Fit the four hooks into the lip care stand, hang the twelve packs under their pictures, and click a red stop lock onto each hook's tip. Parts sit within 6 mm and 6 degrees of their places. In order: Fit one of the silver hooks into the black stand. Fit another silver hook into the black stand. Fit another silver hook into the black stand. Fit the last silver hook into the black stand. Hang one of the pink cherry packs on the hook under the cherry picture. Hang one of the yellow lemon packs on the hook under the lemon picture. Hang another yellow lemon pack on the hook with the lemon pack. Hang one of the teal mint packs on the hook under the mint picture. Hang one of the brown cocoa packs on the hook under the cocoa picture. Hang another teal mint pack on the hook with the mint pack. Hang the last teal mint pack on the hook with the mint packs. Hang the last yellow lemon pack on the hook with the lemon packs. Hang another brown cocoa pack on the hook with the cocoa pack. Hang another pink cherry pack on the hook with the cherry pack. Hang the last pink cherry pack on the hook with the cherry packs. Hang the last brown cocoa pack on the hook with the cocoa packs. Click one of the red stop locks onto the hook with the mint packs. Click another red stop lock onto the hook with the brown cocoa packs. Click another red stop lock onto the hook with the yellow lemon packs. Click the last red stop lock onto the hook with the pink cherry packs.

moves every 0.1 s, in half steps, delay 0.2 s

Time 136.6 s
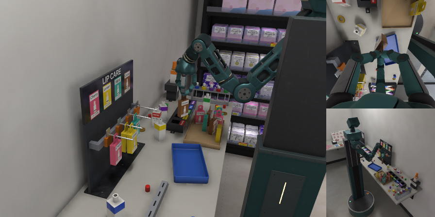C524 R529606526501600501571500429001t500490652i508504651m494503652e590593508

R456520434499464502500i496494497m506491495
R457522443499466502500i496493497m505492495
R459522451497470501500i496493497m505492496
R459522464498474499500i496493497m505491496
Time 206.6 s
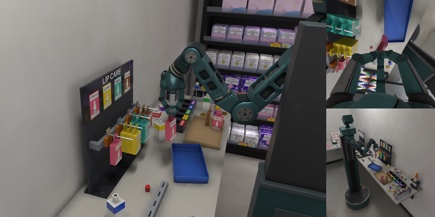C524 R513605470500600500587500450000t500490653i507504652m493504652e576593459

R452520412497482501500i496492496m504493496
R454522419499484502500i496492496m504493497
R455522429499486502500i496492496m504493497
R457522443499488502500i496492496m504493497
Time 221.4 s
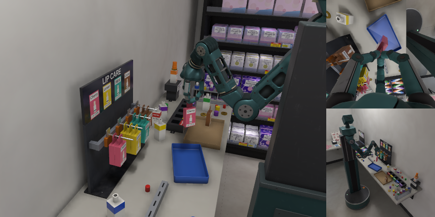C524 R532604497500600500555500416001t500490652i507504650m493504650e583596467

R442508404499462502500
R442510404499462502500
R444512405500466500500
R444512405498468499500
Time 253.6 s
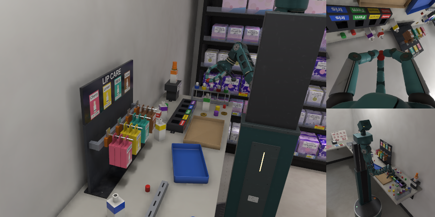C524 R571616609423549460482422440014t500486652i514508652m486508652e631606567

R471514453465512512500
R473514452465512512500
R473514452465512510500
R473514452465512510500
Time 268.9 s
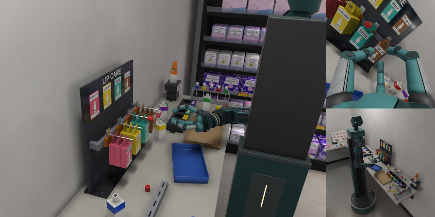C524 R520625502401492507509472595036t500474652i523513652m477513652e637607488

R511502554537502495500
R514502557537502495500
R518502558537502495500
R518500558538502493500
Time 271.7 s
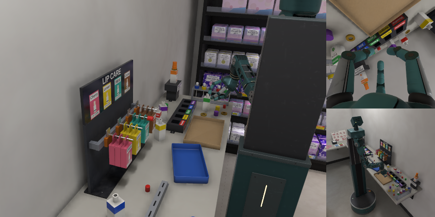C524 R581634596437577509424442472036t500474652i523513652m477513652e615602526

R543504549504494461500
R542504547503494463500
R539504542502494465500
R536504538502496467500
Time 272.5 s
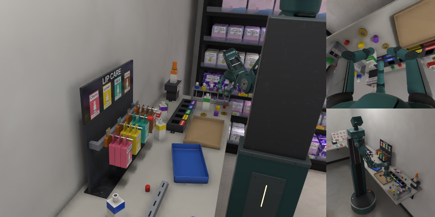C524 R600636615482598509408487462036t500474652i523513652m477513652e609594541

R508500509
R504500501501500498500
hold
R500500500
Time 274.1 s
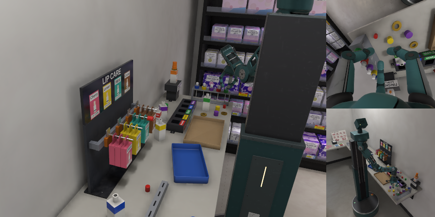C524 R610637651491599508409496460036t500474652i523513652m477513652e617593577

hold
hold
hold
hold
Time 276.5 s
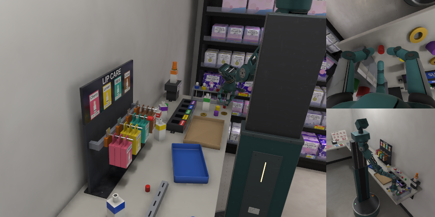C524 R612667652492599509409496459036t500474652i523513652m477513652e618593579

R499512502
R500506500
hold
hold
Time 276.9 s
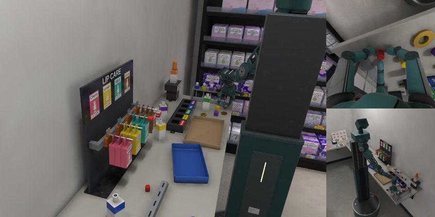C524 R612672653492599509409496459036t500474652i523513652m477513652e618592580

Rt500503500i499499500m502499500
Rt500505500i497498500m504498500
Rm504498500
Rt500505500i497498500m504498500
Rt500505500i497498500m504498500
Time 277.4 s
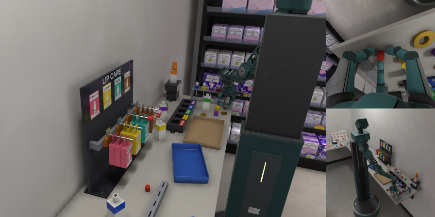C524 R612672652492599509409496459030t500478652i521512652m480512652e618592581

Rt500505500i497498500m504498500
Rt500505500i497498500m504498500
Rt500505500i497498500m504497500
Rt500505500i497498500m504497500
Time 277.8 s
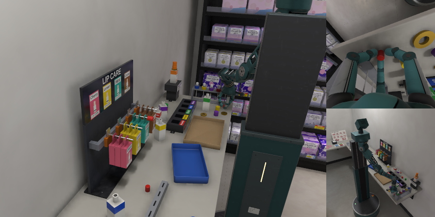C524 R612672652492599509409496459020t500484652i517510652m484509652e618592581

Rt500501500i499500500m501499500
Rt500503498i495497498m505497497
R500502500t500507496i491495495m510495494
Rt500509495i489494494m511494493
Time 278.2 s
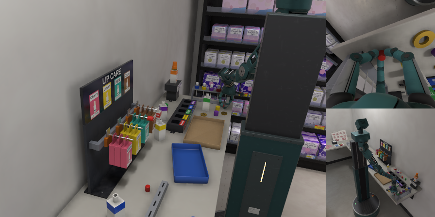C524 R612672652492599509409496459016t500486653i516509653m486508653e618592581

Rt500508496
Rm510494495
hold
hold
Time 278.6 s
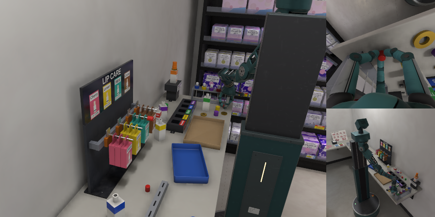C524 R612673652492599509409496459014t500488652i515509652m487508652e618592581

hold
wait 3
R501492498
R501482498
R500466500
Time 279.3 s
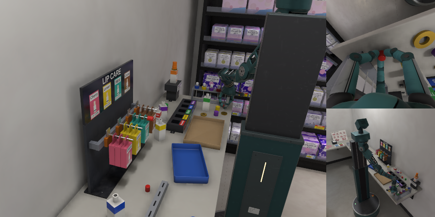C524 R612672652492599509409496459014t500488652i515509652m487508652e618592580

R500448500
R500428500
R500414500
R500404500
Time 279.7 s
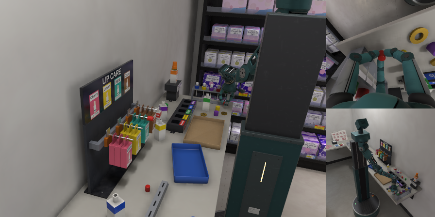C524 R612665652492599509409496459014t500488652i515509652m487508652e618594578

R499402497
R492408493504496501500
R483414486510492501500
R476426476516486501500
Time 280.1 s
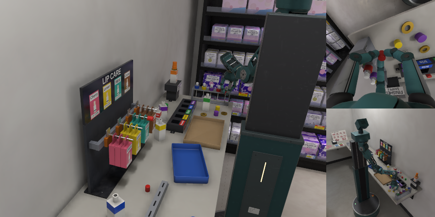C524 R611643652491599510409496459014t500488652i515509652m487508652e618595576

R470434470523482501500
R464442462527480502500
R459448456529478503500
R455454450529476503500
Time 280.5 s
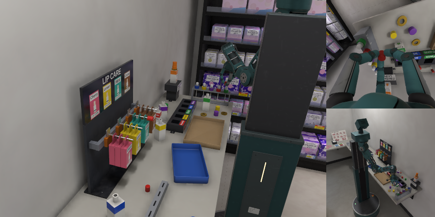C524 R606627647489597523414502449014t500488652i515509652m487508652e618600567

R452458447529476503500
R448464444528476505500
R446470439530476505500
R443474434530476505500
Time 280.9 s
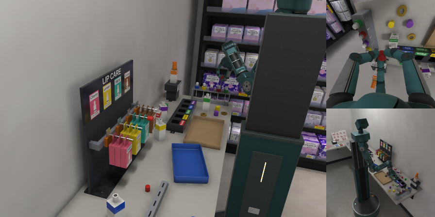C524 R596617637482590540424513437014t500488652i515509652m487508652e619605552

R444476432528476505500
R442478432528474505500
R442482430528474505500
R443486428528474505500
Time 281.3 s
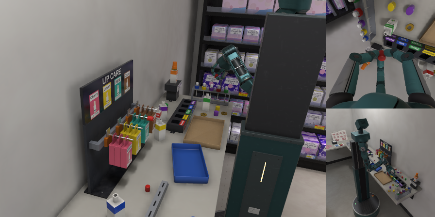C524 R583611623471579554435526428014t500488652i515509652m487508652e626608537

R443488426528472505500
R442490425527472506500t500507497m511495495
R443492426525472506500m511495495
R446494425525472506500m511495495
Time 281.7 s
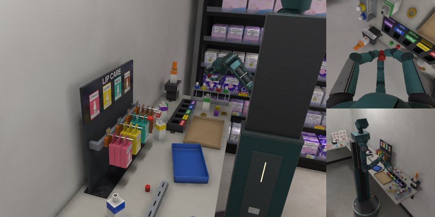C524 R570608608458565563449540424014t500488652i515509652m487508652e638608529

R446496425525470506500m510496495
R446498425525470506500i489494494m511496494
R448500423525472506500m511496494
R452502424525472508500m510496495
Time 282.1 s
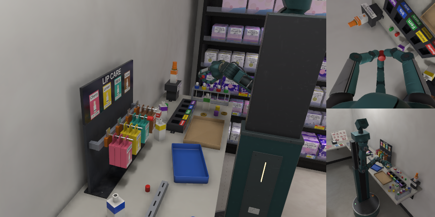C524 R558606591442551564463554424014t500487652i515509652m487508652e647607529

R454504425525472508500m510496495
R454506425527472506500m510496495
R456506426527472506500m510496495
R460506427527472508500m510496495
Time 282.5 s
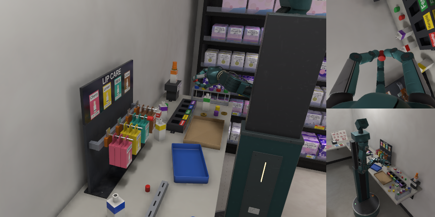C524 R547606575428536559475566430014t500487652i515509652m487508652e649606533

R462508427525472508500m510496495
R463508430525474506500m510496495
R464506432527474506500t500506497i491495495m509496496
R468506435527472506500i492496496m508497497
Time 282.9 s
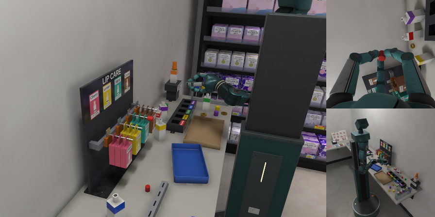C524 R539607561417522551484577439014t500487652i515509652m487508652e649607535

R471508439527474506500t500505498m508498497
R474508442527474506500t500504498m508498497
R477506447527476506500m508498497
R481504452524478505500t500505497m508497496
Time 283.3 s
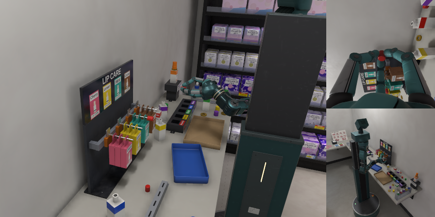C524 R532608546408509537490588453014t500487652i515509652m486508652e645607536

R483504459522480503500t500505498i493496497m508498497
R487502469518484503500m508498497
R491502476514486502500m508498497
R496500486508492500500i492496496m508498496
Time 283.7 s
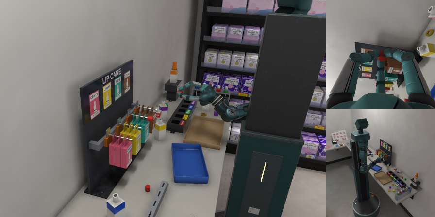C524 R527609535402500521494595471014t500487652i515509652m486508652e643608535

R499500496m508498496
Rm508498496
Rm508498497
Rm507498497 B499500500
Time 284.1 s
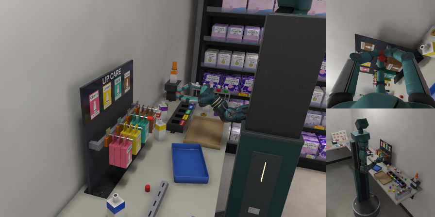C524 R526609532401498517494597475014t500487652i515509652m487508652e642608535

Rm508498497 B491500500
Rm508498497 B476500500
Rm508498497 B460500500
Rm508498497 B450500500
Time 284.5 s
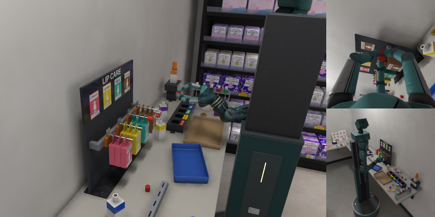C524 R526609531401498516494597475014t500487652i515509652m486508652e642608533

Rm508498497 B447500500
Rm508498497 B452500500
Rm508498496 B462500500
Rm508498496 B478500500
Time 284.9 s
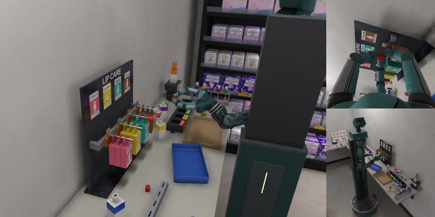C524 R519609508401498516494597475014t500487652i515509652m486508652e635608510

Rm508498497
Rm508498497
Rm508498497
Rm508498497
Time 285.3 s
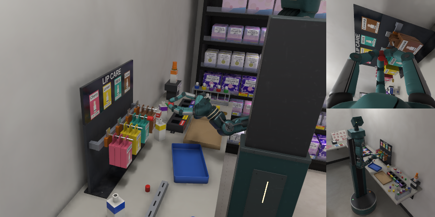C524 R517609501401498517494597475014t500487652i515509652m487508652e634608504

Rm508498497
Rm508498496
Rm508498496
Rm508498496
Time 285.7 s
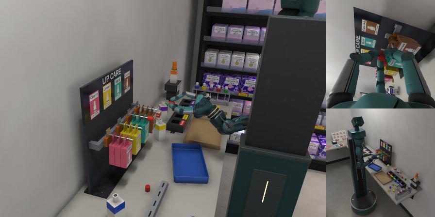C524 R517609502401498516494597475014t500487652i515509652m486508652e634608505

Rm508498497
Rm508498497
R501508496m508498497
R504528493m508498497
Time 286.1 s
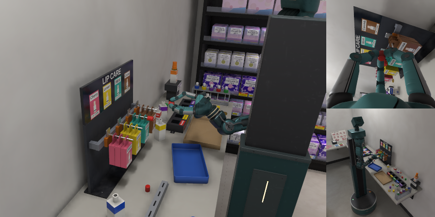C524 R517609502401498516494597475014t500487652i515509652m486508652e634608505

R504544495m508498497
R501548498m508498497
R489540503m508498497
R470520508m508498496
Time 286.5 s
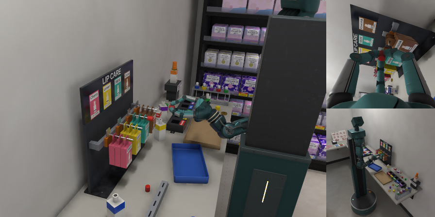C524 R518614501401498516494597475014t500487652i515509652m486508652e632608505

R462506509m508498496
R466500508m508498497
R479500506m508498497
Rm508498497
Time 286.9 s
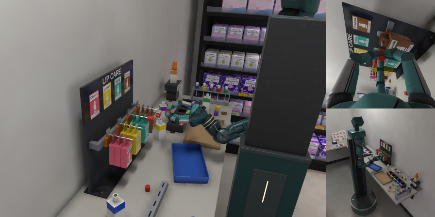C524 R513619502401498516494597475014t500487652i515509652m487508652e626608503

Rm508498497
Rm508498497
Rm508498496
Rm508498496
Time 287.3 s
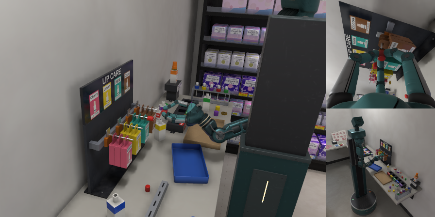C524 R510619503401498516494597475014t500487652i515509652m486508652e624608502

Rm508498496
Rm508498497
Rm508498497
R497500501m508498497
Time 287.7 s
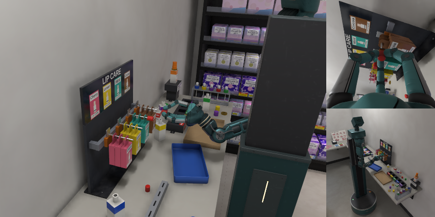C524 R510619503401498516494597475014t500487652i515509652m487508652e624608502

R495498503m508498497
R491498503m508498497
R488498505m508498497
R488498505m508498497
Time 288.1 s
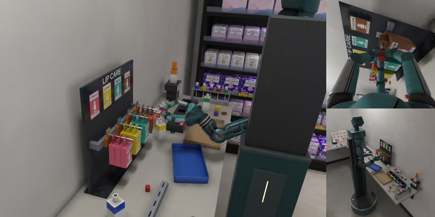C524 R509619503401498516494597475014t500487652i515509652m486508652e623608502

R490498505i492496496m508498496
R492498506i492496496m508498496
R490498505m508498497
R489498503m508498497
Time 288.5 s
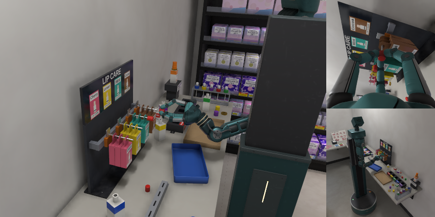C524 R507619505401498516494597475014t500487652i515509652m487508652e621608501

R489500503m508498497
R489500503i492496497m508498497
R489500503i492496497m508498497
R489498503i492496496m508498496
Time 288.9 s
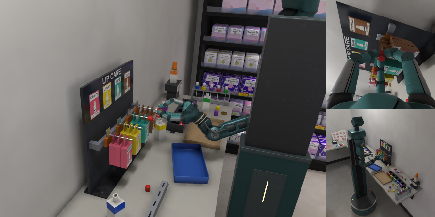C524 R505619505401498516494597475014t500487652i515509652m486508652e619608501

R491498503i492496496m508498496
R489500503i492496496m508498497
R489500503i492496496m508498497
R491500503t500505497i492496496m508498496
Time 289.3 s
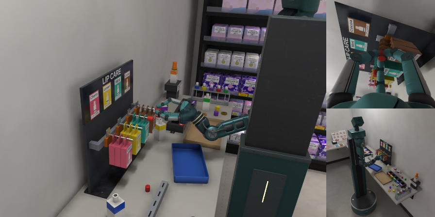C524 R503618506401498516494597475014t500487652i515509652m486508652e618608501

Rt500506497i491496496m510497496
Rt500507496i490495495m511497495
Ri490495495m511497495
R493502502i490495495m511497495
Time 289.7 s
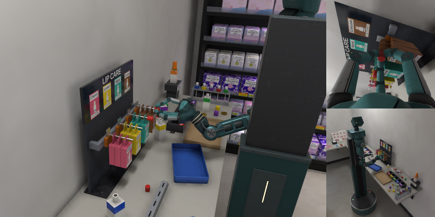C524 R502618506401498516494597475014t500487652i515509651m487508652e616608501

R496502501i490495496m511497496
R500500500i490495496m511497496
R504500499i490495496m511497495
R505500497i489495495m511497495
